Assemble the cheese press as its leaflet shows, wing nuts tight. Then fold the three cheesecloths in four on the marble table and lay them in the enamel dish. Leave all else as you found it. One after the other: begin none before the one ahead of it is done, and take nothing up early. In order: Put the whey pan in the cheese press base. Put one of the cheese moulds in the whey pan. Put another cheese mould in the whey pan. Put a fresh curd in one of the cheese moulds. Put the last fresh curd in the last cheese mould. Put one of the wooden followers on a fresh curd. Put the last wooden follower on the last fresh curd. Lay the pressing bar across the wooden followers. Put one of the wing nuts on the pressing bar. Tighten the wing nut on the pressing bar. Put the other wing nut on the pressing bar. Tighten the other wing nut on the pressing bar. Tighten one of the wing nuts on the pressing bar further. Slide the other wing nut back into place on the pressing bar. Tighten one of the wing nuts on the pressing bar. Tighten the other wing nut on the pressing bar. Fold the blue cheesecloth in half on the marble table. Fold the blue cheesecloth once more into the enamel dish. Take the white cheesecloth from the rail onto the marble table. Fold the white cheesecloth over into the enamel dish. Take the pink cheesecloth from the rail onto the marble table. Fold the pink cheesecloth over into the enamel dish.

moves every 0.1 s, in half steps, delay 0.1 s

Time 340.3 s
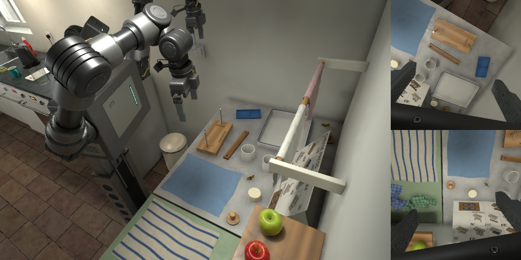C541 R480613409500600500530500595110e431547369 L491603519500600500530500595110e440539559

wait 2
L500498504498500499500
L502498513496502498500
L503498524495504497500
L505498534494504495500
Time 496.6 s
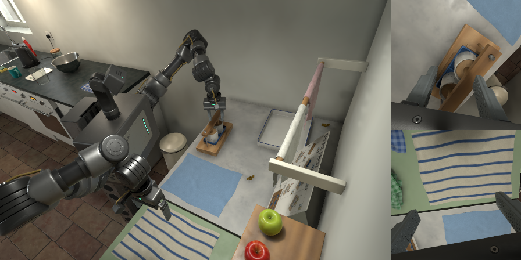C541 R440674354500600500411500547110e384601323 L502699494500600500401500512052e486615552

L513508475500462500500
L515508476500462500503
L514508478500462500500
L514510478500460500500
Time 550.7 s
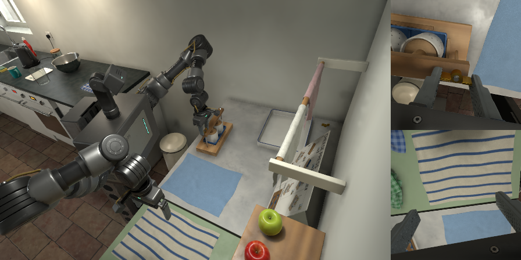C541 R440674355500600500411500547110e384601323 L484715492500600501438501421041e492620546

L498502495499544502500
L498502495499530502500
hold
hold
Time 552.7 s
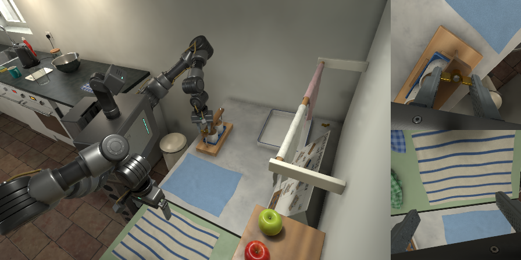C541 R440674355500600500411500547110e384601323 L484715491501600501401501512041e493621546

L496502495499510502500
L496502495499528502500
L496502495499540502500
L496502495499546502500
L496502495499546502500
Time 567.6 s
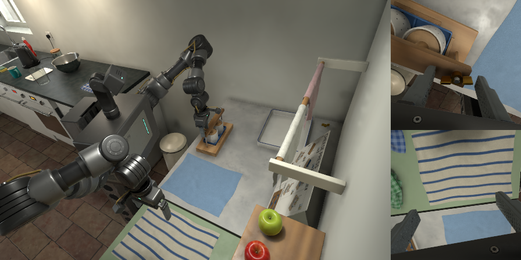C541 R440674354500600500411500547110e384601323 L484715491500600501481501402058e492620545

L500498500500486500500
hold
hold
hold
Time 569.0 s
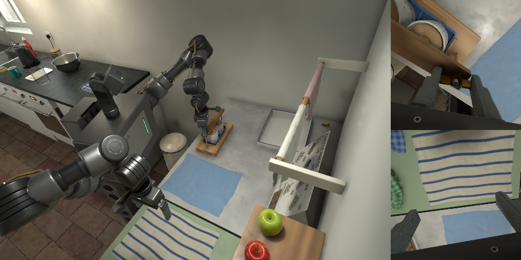C541 R440674354500600500411500547110e384601323 L485715491500600501488501401041e492620545

hold
L499500502500520500504
L500500500500538500500
L499500502500550500500e499498497
L499500502500550500500
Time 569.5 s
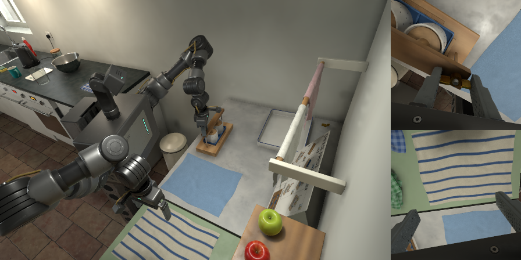C541 R440674354500600500411500547110e384601323 L485715490500600501471501404041e493620545

L499500502500550500500
L499500502500546500500
L499500502500530500500
L501500503500514500500
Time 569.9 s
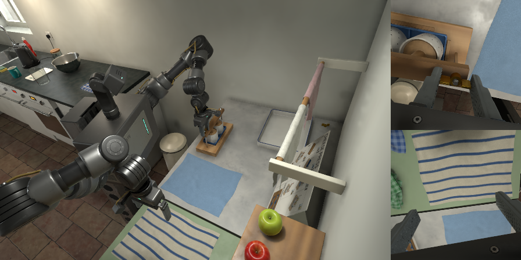C541 R440674354500600500411500547110e384601323 L484715490500600501442501419041e493620545

hold
hold
hold
L501500503500518500500
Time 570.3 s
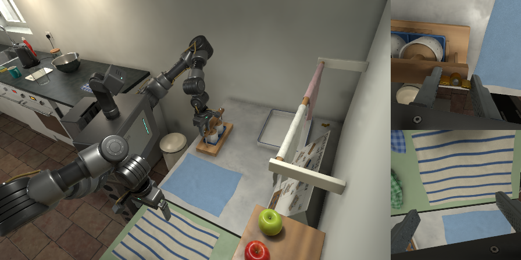C541 R440674354500600500411500547110e384601323 L484715490500600501439501421041e493621545

L501500503500538500500
L501500503500548500500e498498499
L501500503502550501500
L501500503502550501500
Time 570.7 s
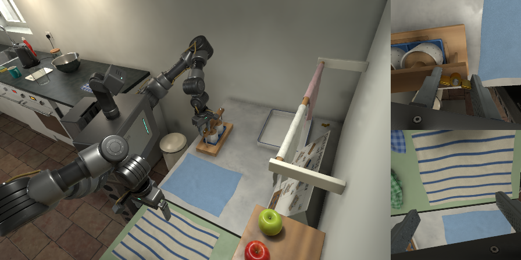C541 R440674354500600500411500547110e384601323 L484715490501600501419501442041e493621545

L501500503502546501500
L501500503500530500500
L501498503500514500500
hold
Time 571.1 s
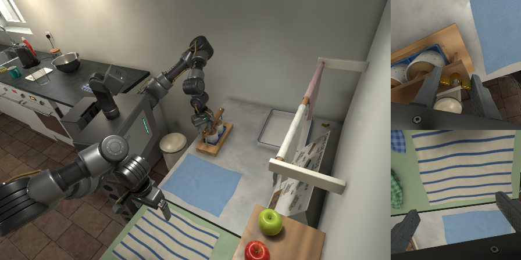C541 R440674354500600500411500547110e384601323 L484715490500600501408501461041e493621545

hold
L503498504500518500500
L503498504500538500500
L503500504499548502500
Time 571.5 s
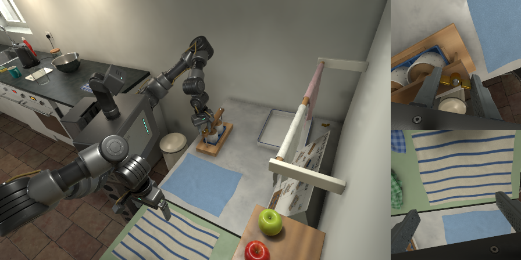C541 R440674354500600500411500547110e384601323 L484715490501600501404501473041e493622545

L503500504501550503500e499498502
L503498504502550501500
L503498504500546500500
L503498504500530500500
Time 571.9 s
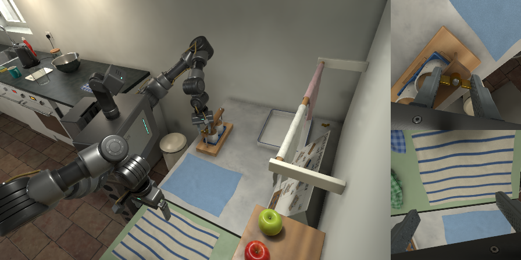C541 R440674354500600500411500547110e384601323 L484715490500600501400500503041e493621545

hold
hold
hold
L503498504500518500500
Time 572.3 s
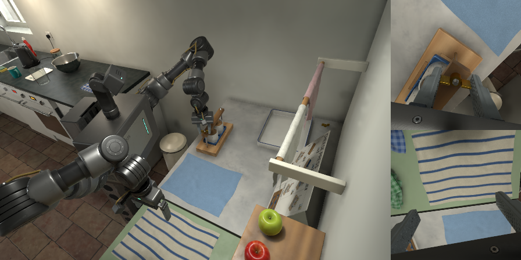C541 R440674354500600500411500547110e384601323 L484715490500600500401500513041e493622546

L503498504500538500500
L503498504502550501500
L503498504502550501500
L503498504502550501500e497496501
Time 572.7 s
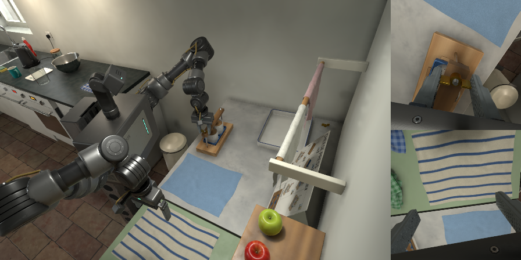C541 R440674354500600500411500547110e384601323 L484715490500600501407500537041e494623546

L503498504502546501500
L503498504502530501500
hold
hold
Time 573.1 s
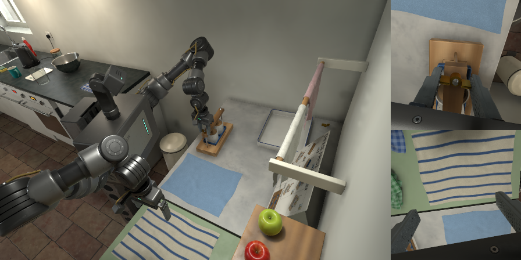C541 R440674354500600500411500547110e384601323 L484715490500600501420500561041e494623546

hold
L503498504500518500500
L503498504502538501500
L503498504502550501500
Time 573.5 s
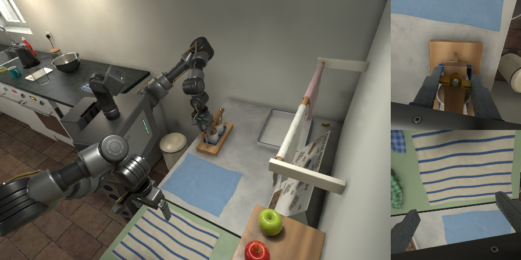C541 R440674354500600500411500547110e384601323 L484715490500600501429500570041e494623546

L503498504502550501500
L503498504502550501500e499496502
L503498504502546501500
L503498504502530501500
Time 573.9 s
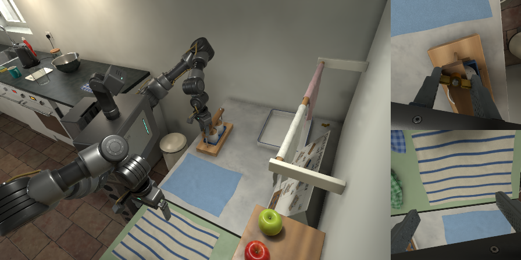C541 R440674354500600500411500547110e384601323 L484715490500600500453500588041e494624546

hold
hold
hold
L503498504502518501500
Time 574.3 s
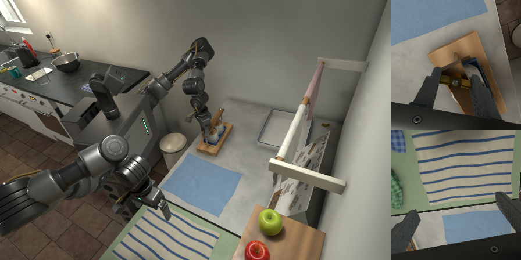C541 R440674354500600500411500547110e384601323 L484715490500600500461500592041e494624546

L503498504502538501500
L503498504502550501500
L503498504502550501500e500496500
L504498502502550501500
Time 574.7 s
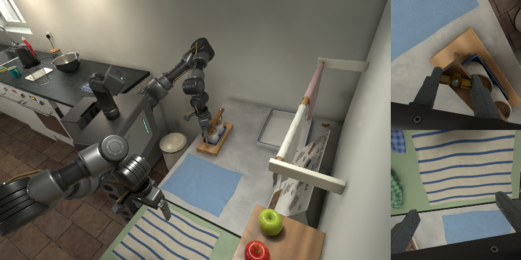C541 R440674354500600500411500547110e384601323 L484715490500600500486500599041e494624546

L504498502502546501500
L504498502500530500500
hold
hold
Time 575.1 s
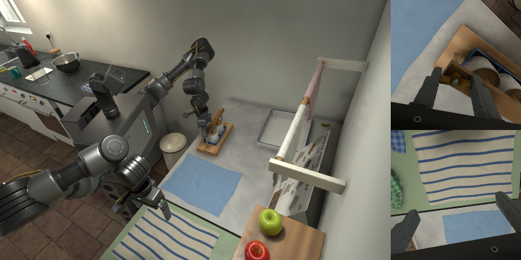C541 R440674354500600500411500547110e384601323 L484715490500600500512500599041e494624547

hold
L501498503500500500517
hold
hold
hold
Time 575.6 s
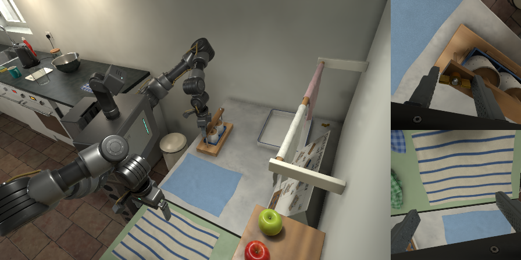C541 R440674354500600500411500547110e384601323 L484715491500600501513499599055e494624547

hold
hold
L501500498500476500500
L500500500501434498500e498492495
L500500500501400498500
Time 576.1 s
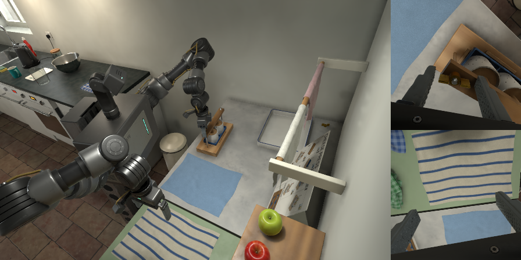C541 R440674354500600500411500547110e384601323 L485715491500600500508500600058e494624547

L500500500501388498500
L500500500500388500500e496494500
L500500500500386500500
L500498500498388499500
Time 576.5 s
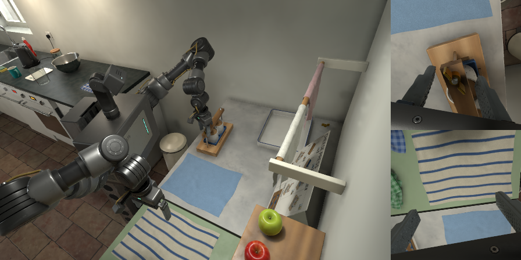C541 R440674354500600500411500547110e384601323 L485715491500600501432499574058e494623546

L500498500499388497500e498494499
L499500502501388498500
L500500500500386500500e496490495
L500500500500386500500
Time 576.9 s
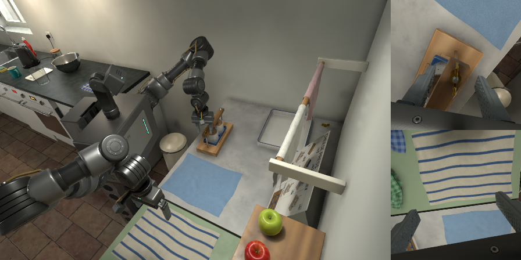C541 R440674354500600500411500547110e384601323 L484715491500600501400500504058e493622546

L500500500501388498500
L500500500501386498500
L500500500499386497500e496492498
L500498500498386499500
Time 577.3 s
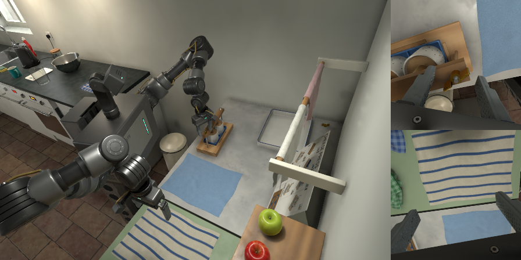C541 R440674354500600500411500547110e384601323 L485715491500600501427501432058e493621545

L498498499500388500500
L499500502500410500500e496494495
L500502500501452498500
L500500500
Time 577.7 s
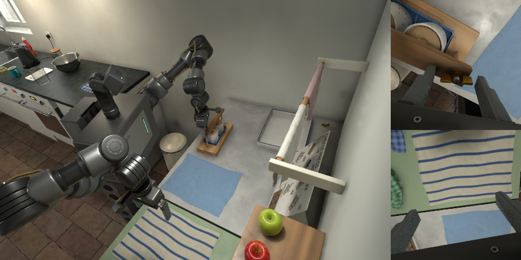C541 R440674354500600500411500547110e384601323 L485715491500600501486501401058e492619545

hold
hold
hold
hold
L501500498500500500491
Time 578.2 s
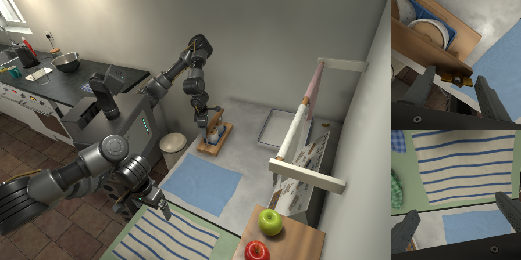C541 R440674354500600500411500547110e384601323 L484715491501600501488501401058e492619545

L501500498500500500485
hold
hold
hold
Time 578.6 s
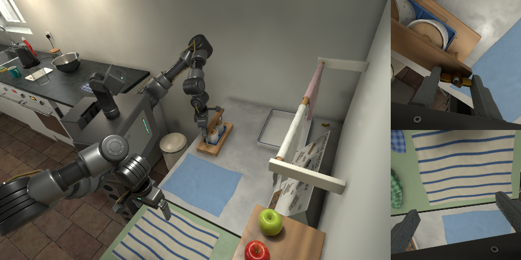C541 R440674354500600500411500547110e384601323 L485715490500600501488501401043e492619545

L500498500500500500492
hold
hold
hold
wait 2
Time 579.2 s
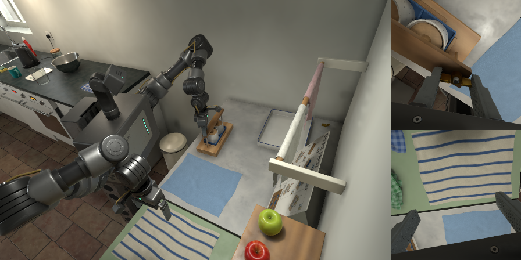C541 R440674354500600500411500547110e384601323 L485715490500600501488501401041e492619545

L501498503
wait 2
L501496503500520500500
L501496503500540500500
L501498503500550500500
L501498503502550501500
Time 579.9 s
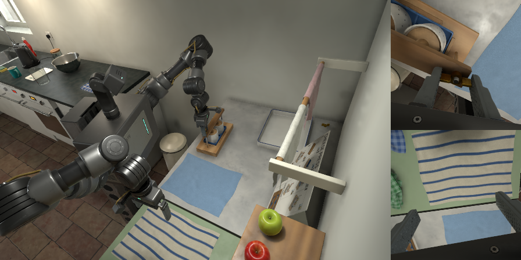C541 R440674354500600500411500547110e384601323 L485715490501600501467501406041e492620545

L501498503502550501500
L501496503499548502500
L501496503500532500500
hold
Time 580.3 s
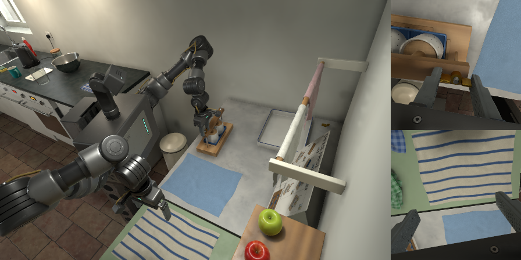C541 R440674354500600500411500547110e384601323 L485715490500600500442500419041e493621546

hold
L502498501500520500500e496494498
L501498503500540500500
L501496503500550500500
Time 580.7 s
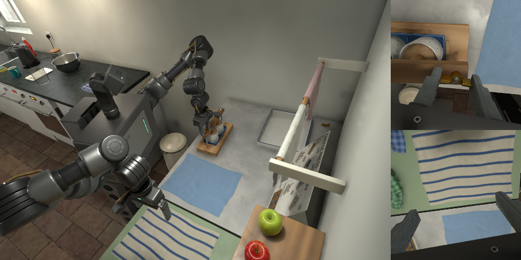C541 R440674354500600500411500547110e384601323 L485715490500600501430501428041e493620545

L501496503500550500500
L501498503502552501500
L501498503502548501500
L501496503500532500500
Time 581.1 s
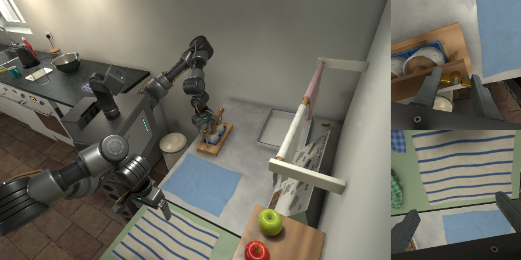C541 R440674354500600500411500547110e384601323 L485715490500600501410501456041e493621546

L501496503500514500500
hold
hold
L501498503500520500500e496494500
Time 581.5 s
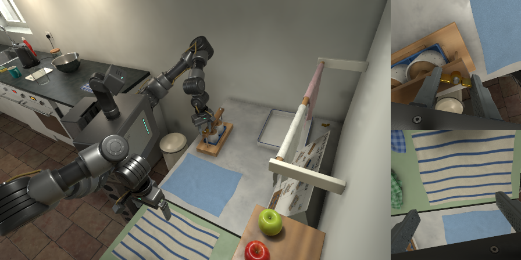C541 R440674354500600500411500547110e384601323 L485715490500600501408501461041e493622546

L501498503500538500500
L501496503500550500500
L501496503500550500500
L501496503502552501500
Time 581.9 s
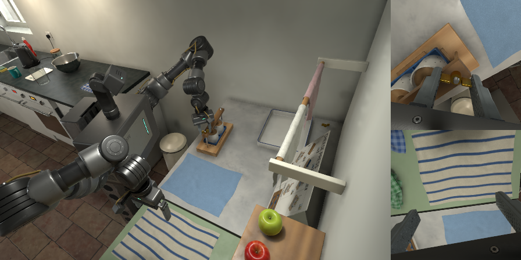C541 R440674354500600500411500547110e384601323 L485715490501600500401501489041e493622546

L499498502502548501500
L499498502502532501500
hold
hold
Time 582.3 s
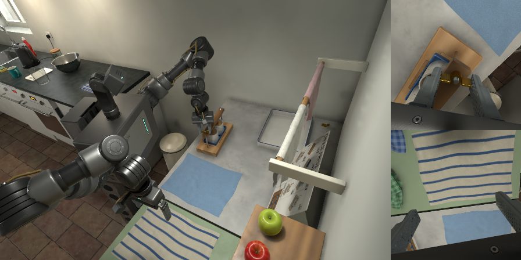C541 R440674354500600500411500547110e384601323 L485715490501600501401501512041e494622546

hold
L501496503499520502500e495496502
L501496503499538502500
L501496503500550500500
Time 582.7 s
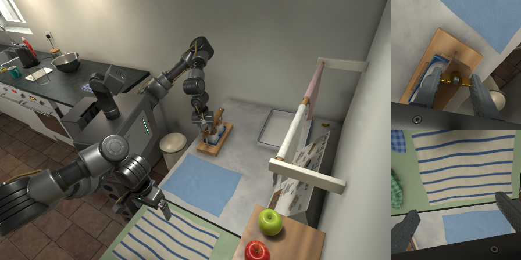C541 R440674354500600500411500547110e384601323 L485715490500600500403500524041e493622546

L500498500502550501500
L500498500502550501500
L499496502502548501500
L499496502499532502500
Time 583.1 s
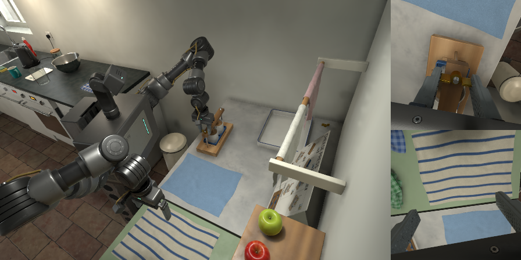C541 R440674354500600500411500547110e384601323 L485715490501600501417500555041e494623546

hold
hold
L500496500502500501500
hold
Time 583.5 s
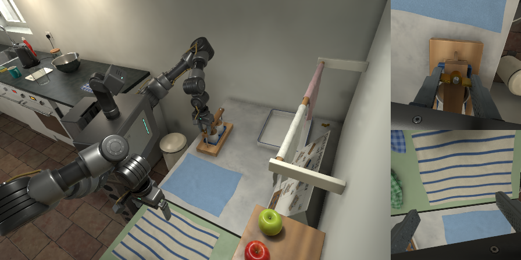C541 R440674354500600500411500547110e384601323 L485715490500600500420500560041e494623547

hold
L499496502500520500500e496492500
L499496502500540500500
L499496502502550501500
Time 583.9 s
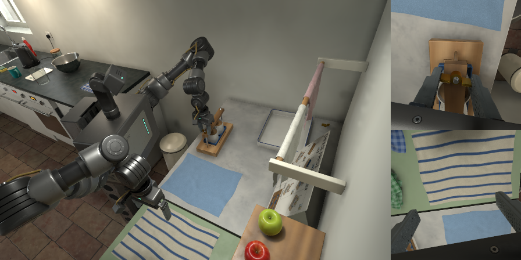C541 R440674354500600500411500547110e384601323 L485715490500600500429500570041e494623546

L500496500502550501500
L502496501502550501500
L499496502502546501500
L499496502502530501500
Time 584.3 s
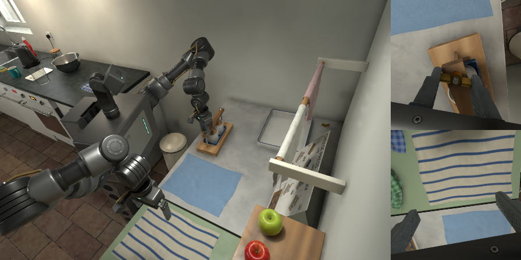C541 R440674354500600500411500547110e384601323 L485715490500600500456500590041e494624546

hold
hold
hold
L499496502502520501500e496492498
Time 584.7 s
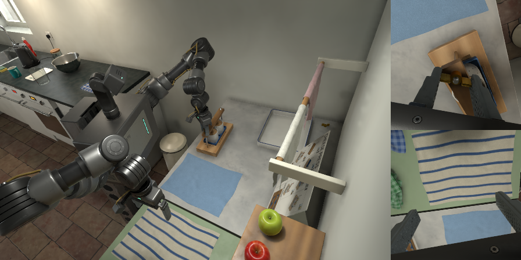C541 R440674354500600500411500547110e384601323 L485715490501600501461500592041e494624546

L499496502502540501500
L499496502502550501500
L501496503501550503500
L501496503501550503500
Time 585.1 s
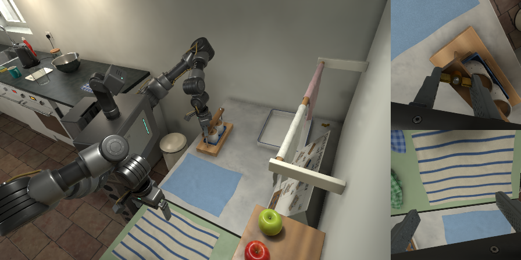C541 R440674354500600500411500547110e384601323 L485715490501600500486500599041e494624546

L502496501502546501500
L500498500502530501500
hold
hold
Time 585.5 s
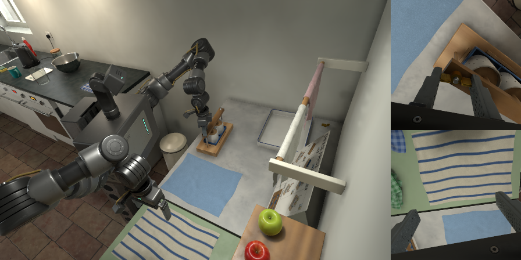C541 R440674354500600500411500547110e384601323 L485715490500600500512500599041e494625547

L499496502500500500500
hold
hold
L499496502500500500517
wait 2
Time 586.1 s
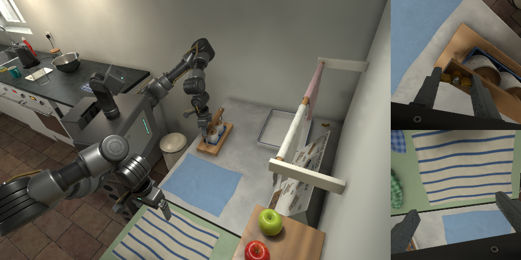C541 R440674354500600500411500547110e384601323 L485715490500600500513500599045e494625547

hold
hold
hold
hold
hold
